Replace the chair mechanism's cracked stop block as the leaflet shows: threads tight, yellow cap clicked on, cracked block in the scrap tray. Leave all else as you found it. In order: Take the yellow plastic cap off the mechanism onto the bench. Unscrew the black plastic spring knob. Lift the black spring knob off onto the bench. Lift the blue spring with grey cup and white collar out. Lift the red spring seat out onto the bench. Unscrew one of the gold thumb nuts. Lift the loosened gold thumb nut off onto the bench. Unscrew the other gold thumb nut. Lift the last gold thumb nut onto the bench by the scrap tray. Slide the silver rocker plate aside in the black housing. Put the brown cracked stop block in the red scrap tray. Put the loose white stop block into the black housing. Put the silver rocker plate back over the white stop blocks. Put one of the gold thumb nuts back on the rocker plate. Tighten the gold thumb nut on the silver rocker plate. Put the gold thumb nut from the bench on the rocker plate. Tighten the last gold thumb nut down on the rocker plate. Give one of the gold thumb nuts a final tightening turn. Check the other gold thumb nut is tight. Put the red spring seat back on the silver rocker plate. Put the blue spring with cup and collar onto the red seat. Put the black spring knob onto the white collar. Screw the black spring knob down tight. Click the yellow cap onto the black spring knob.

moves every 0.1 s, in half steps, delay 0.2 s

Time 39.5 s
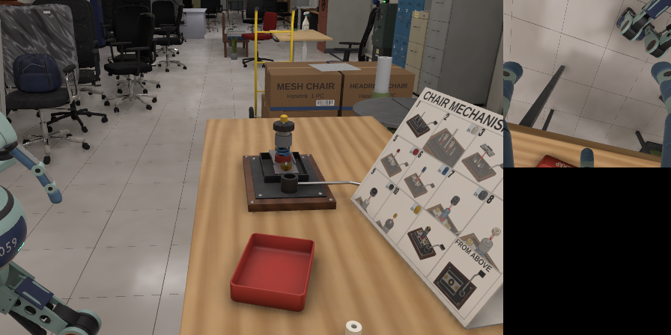C523 R403575389499600499515501599142t500418647i571541647m429541647e359479457

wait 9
R502500507t500501500i499500500m501500500
R516494541500504500500t500512500i490494500m510494500
R531488580500510500500
R541484607500514500500t500511499i491495499m509495499
R546484620500518500500t500507499i491495499m509495499
R547484621503520500500t500506500i490495500m510495500
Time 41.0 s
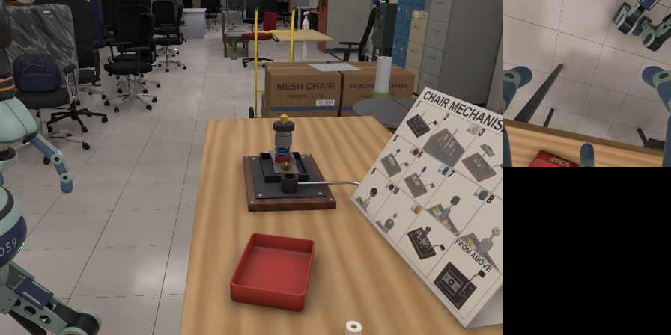C523 R407574401499600499520501598126t500429647i561535647m439535647e357478461

R548484622503520500500t500505500i490494500m510494500
R548484622503522500500t500506500i489494500m511494500
R549482625503522500500t500507500i490494500m510494500
R547484624504522499500t500508500i490494500m510494500
R548484622504522499500t500508500i490494500m510494500
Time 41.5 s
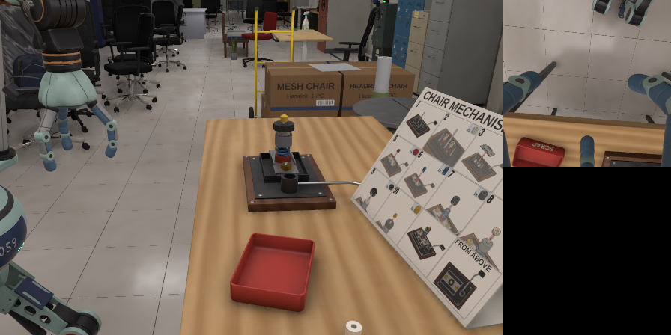C523 R420569433499600498539502592098t500439646i547528647m453528647e349475470

R550482624503522500500t500509500i490494500m510494500
R548484622503522500500t500509500i490494500m510494500
R548484622504520499500t500510500i490494500m510494500
R547484618504516499500t500512500i489494500m510494500
R538488596503512500500t500512500i496497500m504497500
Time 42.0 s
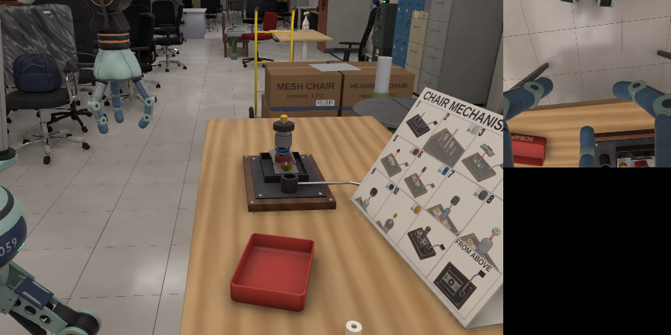C523 R432565463499600498555502584070t500451647i534520647m466520647e350475469

R529492573503510500500t500512500i495497500m505497500
R516496541t500512500
R506498514t500508497i486492495m514492495
Rt500504500i499499500m502499500
Rt500510497i488493495m512493495
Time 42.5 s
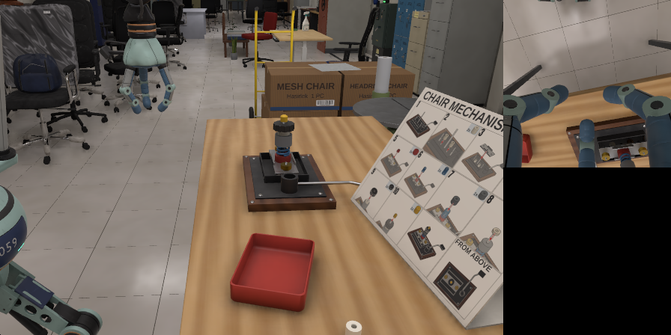C523 R441562486500600500563501577041t500470647i524514647m476514647e358477471

Rt500500502i505503502m495503502
Rt500499501 B505502500
B515506500
B526511500
B536515500
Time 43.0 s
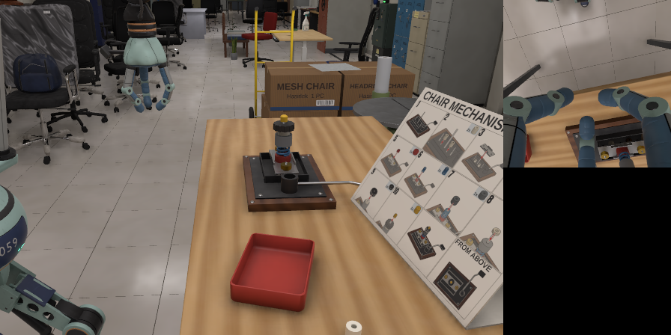C523 R441562486500600500563500577031t500475646i520511645m480511645e359477471

B545519501
B552522501
R503502500 B556524501
B560525500
B560526500
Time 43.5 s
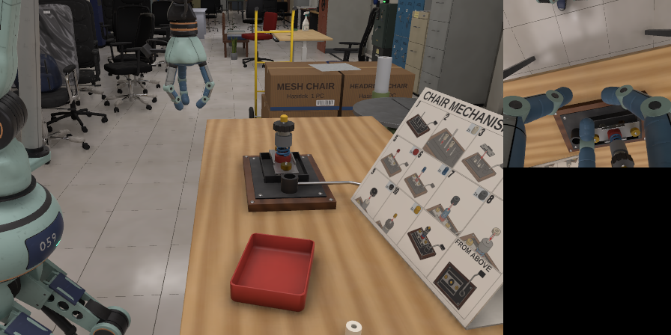C523 R466562492500600500563500578037t500473646i523513646m477513646e380477476

B561526501
B558524501
B554522501
B548520500
B541518500
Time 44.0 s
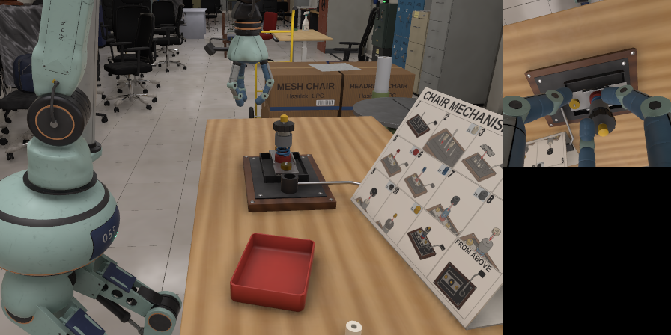C523 R497563501500600500563500578037t500473646i523513646m477513646e415477485

B532514500
B522509501
B511504500
hold
hold
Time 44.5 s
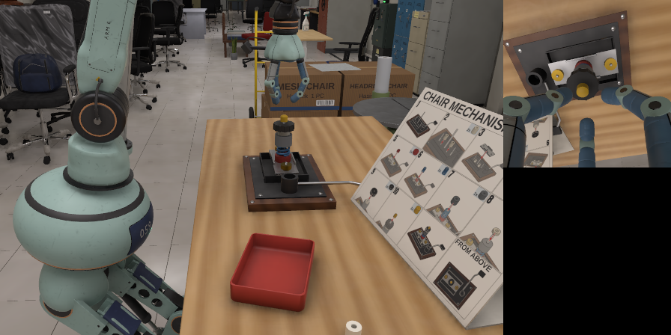C523 R520563506500600500563500578037t500473646i523513646m477513646e436477490

hold
hold
hold
hold
R500502500t500501500i499500500m501500500
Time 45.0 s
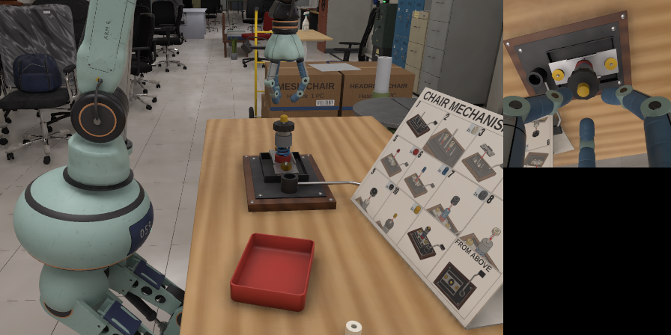C523 R519562506500600500563500578037t500473646i523513646m477513646e436477491

R503518494t500502499i497498499m503498499
R505536489t500507498i491495497m509495497
R506546491t500502499i497498499m503498499
R501544499t500506498i493496497m507496497
R500536500499500499500t500497502i505503502m495503502
R499526499m495503502
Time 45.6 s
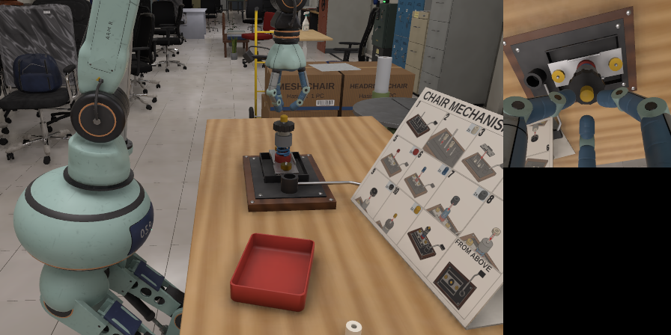C523 R520569504500600500563500578025t500478645i517510645m483510645e439478491

R500512500
R500504500
Rt500499500
hold
Rt500506500i496498500m504498500
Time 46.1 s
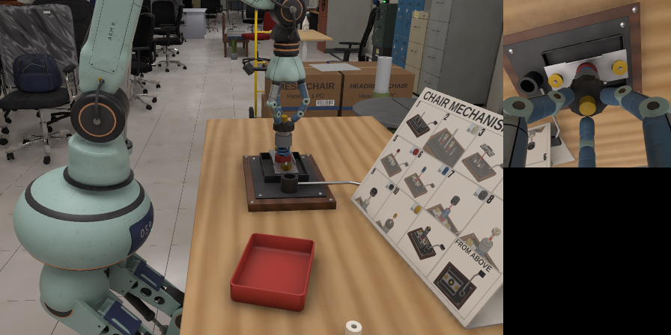C523 R520575504500600500563500578034t500475647i522513646m478512646e441479491

Rt500506500
Rt500506500i496498500m504498500
Rt500506500i496497500m504498500
Rt500506500i496497500m504498500
Rt500506500i496497500m504498500
Rt500506500i495498500m504497500
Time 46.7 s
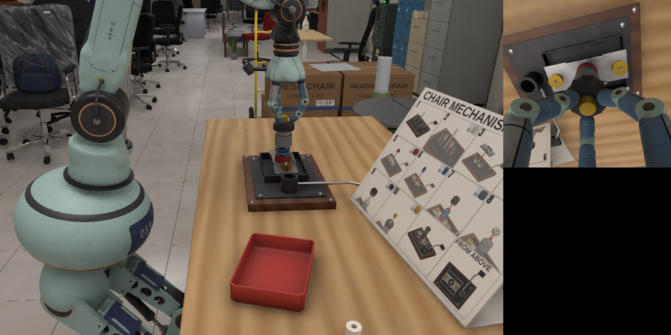C523 R520575504500600500563500578024t500482647i518510647m482510646e441479491

Rt500500499i495498500m504497500
Ri499500500m504497500
Rt500508497i493496497m506497497
Rt500517493i484490490m516491490
Rt500524487i474485481m524486482
Rt500524485i473484479m526485480
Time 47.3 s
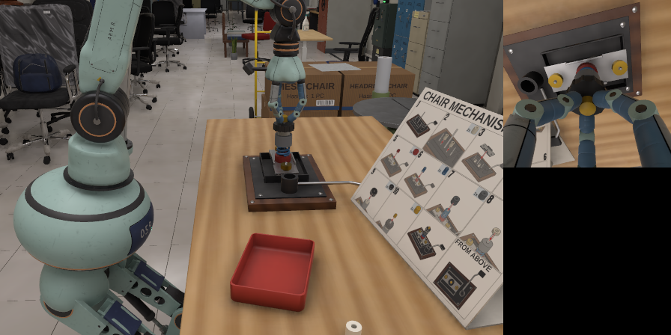C523 R520575504500600500563500578015t500485647i514508647m487507647e441479491

Rt500523486
hold
hold
R500492503
R500488500
R500486500
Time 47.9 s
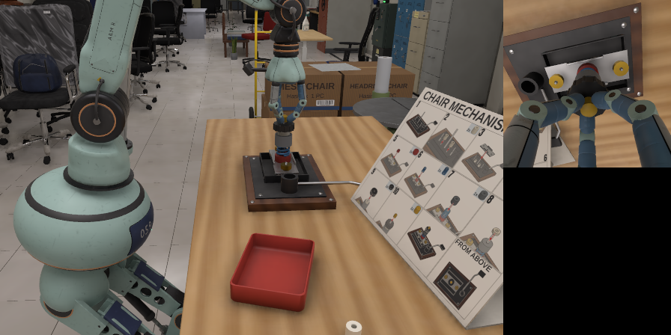C523 R520575504500600500563500578011t500488646i513507646m488507646e441479491

R500488500m524487483
hold
hold
hold
R500488500t500520488i476485482m523489484
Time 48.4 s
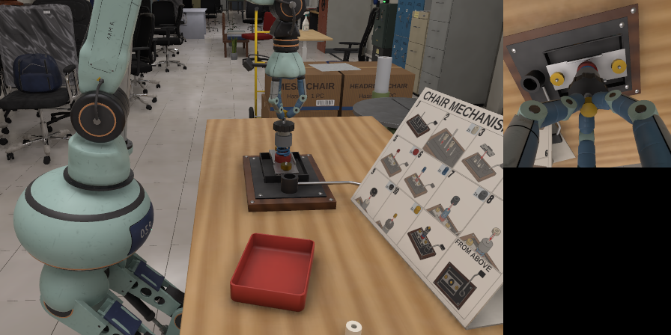C523 R520572504500600500563500578010t500488646i513507646m488506645e440478491

R500474497500504500500t500519489i477485483m521489486
R494460483500520500500t500518490i478486485m520490487
R487456462500540500500i479486485
R481472437500558500500m519491488
R476496421500568503500t500517491i480487486
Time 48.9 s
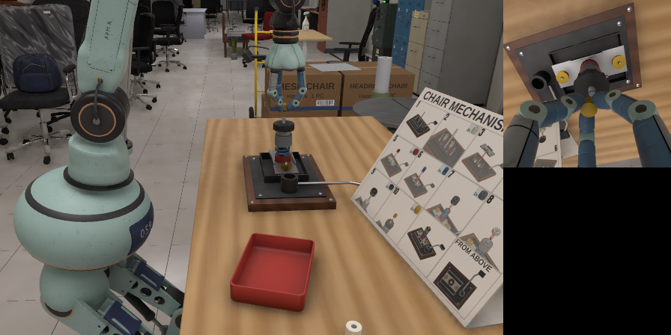C523 R519566502501600500571500571011t500488646i513507646m488506645e437478490

R476512418500574503500m518491489
R478522423499574501500
R478528428499576501500
R481532431499576501500
R481534434497574500500
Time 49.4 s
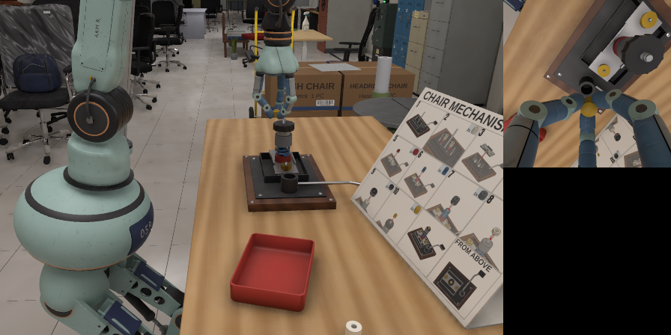C523 R513567481500600501599500513011t500488646i513507646m489507645e431476489

R481536437497574500500
R481538442499574501500
R482542444499574501500
R482546444499574501500
R484550442499576499500
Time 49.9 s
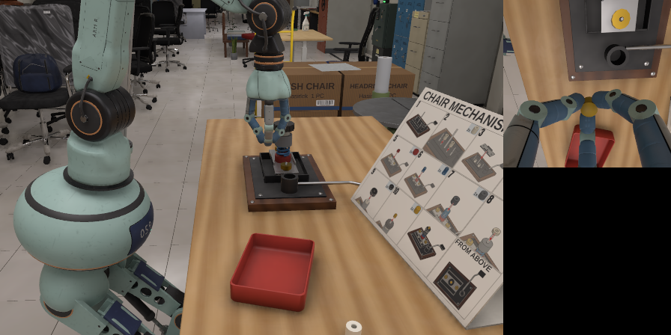C523 R507577464500600501584501445011t500488646i513507646m489507645e433476488

R484554445499576499500t501516492m517491490
R484558448499574501500
R484568451499574501500
R487576456497572500500
R490584468499570501500
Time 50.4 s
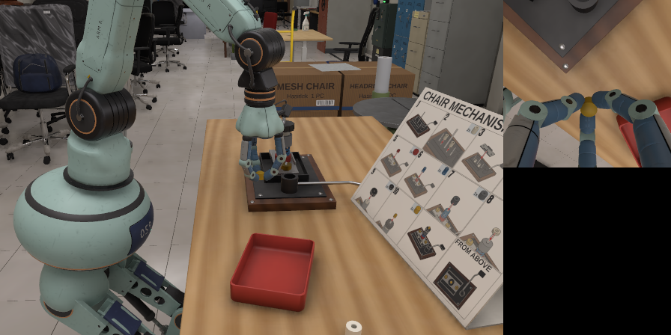C523 R503592449500600501528501404011t500488647i513507646m489507645e440479484

R494582477499560501500
R497564489499534499500
R497542497499512499500
R499524501
R500514500
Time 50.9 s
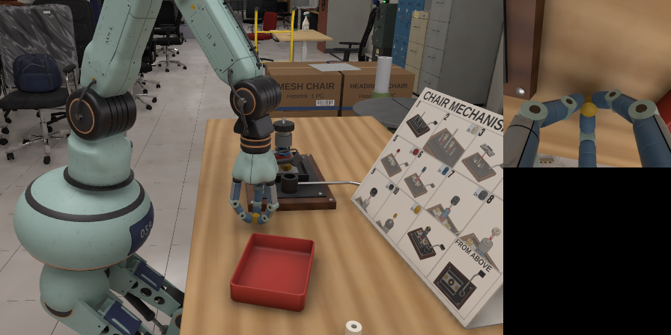C523 R501612442500600500479500402011t500488647i513507646m489507646e451484475

R500508500
hold
hold
R500500500
hold
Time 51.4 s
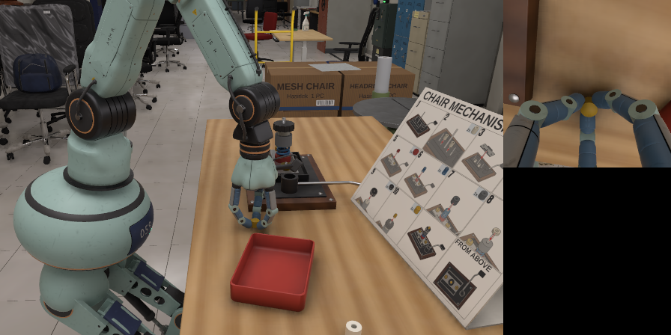C523 R501614443500600500479500402011t500488647i513507646m489507646e453486474

hold
hold
R500500500
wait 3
R500502500t501512494i485491491m512493493
R500506500500498500500t500503499i495497498m504498499
R499506499500496500500t500499500i501500500m499501500
R499502499t500496500i503501500m498501500
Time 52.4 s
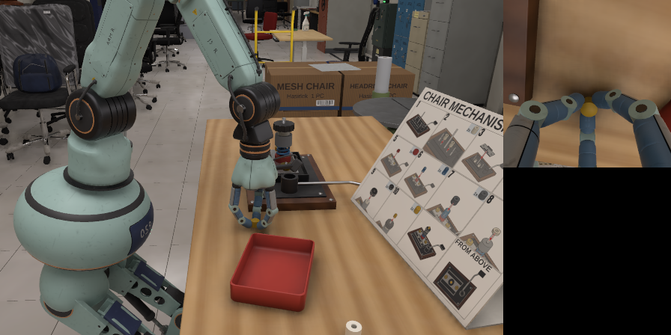C523 R501614443500600500479500402011t500488647i513507646m488507646e453486474

R500488500t500493500i505502500m496502499
R501466504t500479499i516509499m484509499
R506438523500510500500t500472499i522513500m477513500
R513418546500524500500t500479500i517510500m482510501
R522410569500534500500t500490500i509506500
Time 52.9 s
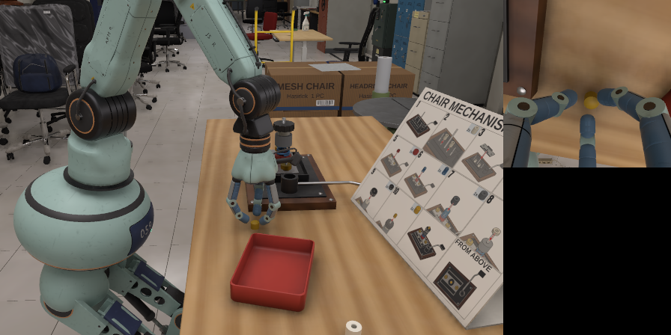C523 R501609443500600500480500402035t500474647i523512646m479513646e451484476

R525412583501540501500
R527416590501544501500
R530418596501548501500
R530422599501550501500
R531426603501550501500
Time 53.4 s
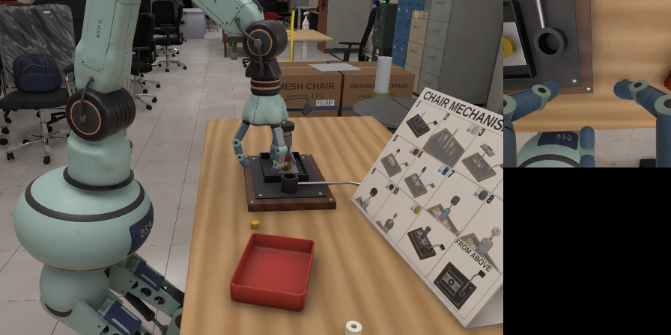C523 R507585464500600499447499415066t500459647i535521646m465521647e437478486

R533432604501548501500
R533438607503546500500
R533454607503540500500
R530478596501532501500
R522514569501524501500
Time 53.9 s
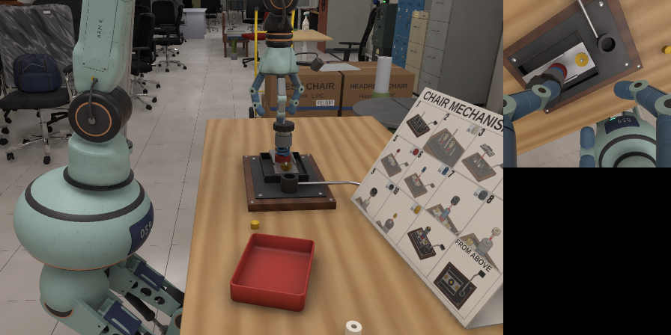C523 R516566491501600499416500446066t500459647i536521646m465521647e432476489

R512548539503516500500
R504562515
R501560504
R500548500
R500532500
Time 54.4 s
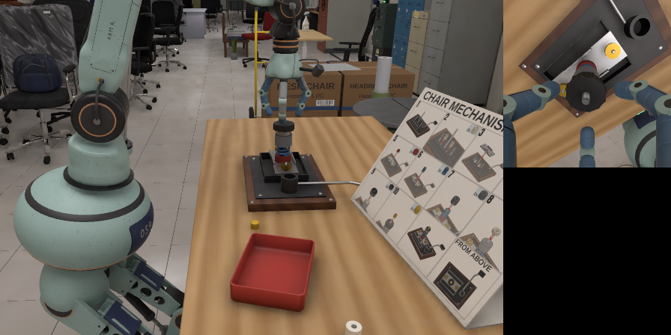C523 R520573504500600499408500460066t500459647i536521646m465521647e440478491

R499516499
hold
hold
hold
R501498501t500505500i496498500m504497500
R503498503500498500500
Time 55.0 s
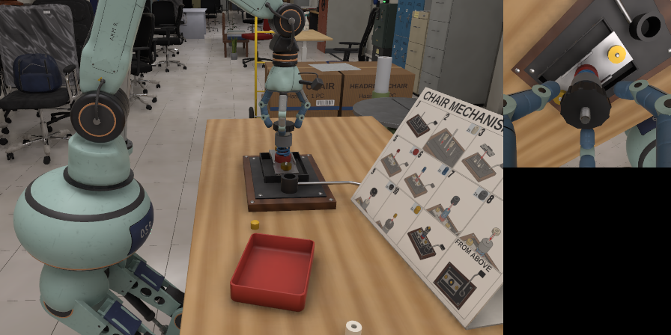C523 R520581504500600500408500460066t500459647i536521646m465521647e443479491

R501498501500496500500t500505500i496498500m504497500
R500500500500496500500t500505500i496497500m504497500
R500500500500494500500t500505500i496497500m504498500
R500500500500482500500t500505500i496498500m504498500
R500500500500444500500t500505500i496498500m504498500
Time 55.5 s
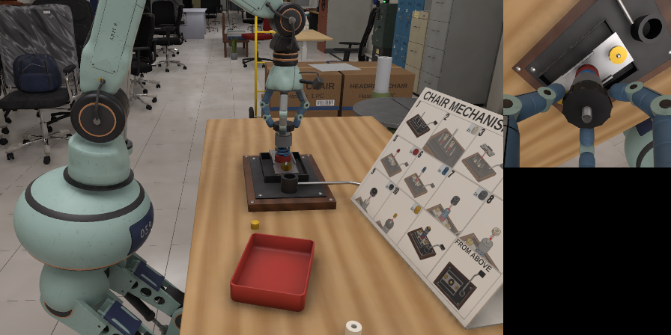C523 R520580505500600500409500458054t500465647i531518646m470517647e443479491

R500500500500404500500t500499500i496498500m504498500
R500500500500386500500t500504499i496497499m505498499
R500500500501382499500t500511496i488492495m513493495
R500500500501382499500t500518494i481488492m520489491
R500500500501382499500t500518493i479486490m522487489
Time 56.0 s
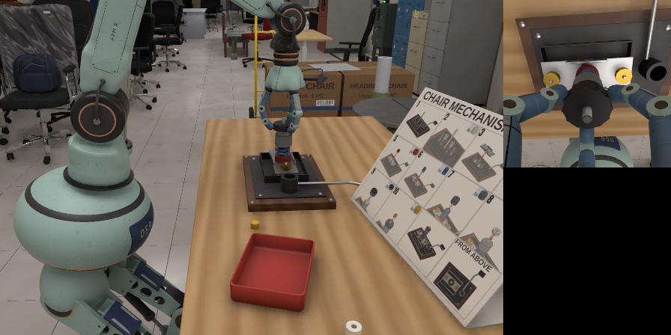C523 R520580504500600500460500408048t500468647i528517647m473515647e443479491

R500498500500380500500
R500498500500380500500
R501498501501382499500
R501498501501382499500
R500498500501380499500
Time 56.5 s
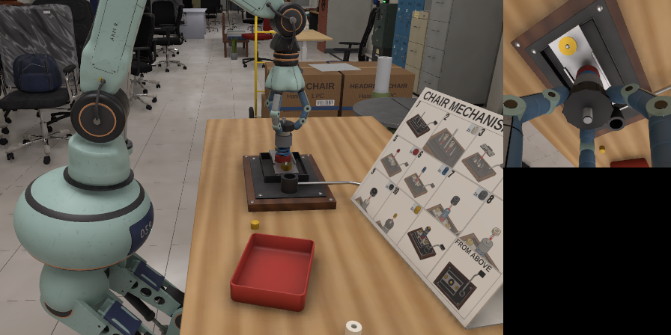C523 R520580504500600500564500423045t500470646i527516646m474515646e443479491

R500498503501380499500
R500498503500382500500
R499498501500380500500
R499498501501382499500
R499498501501382499500
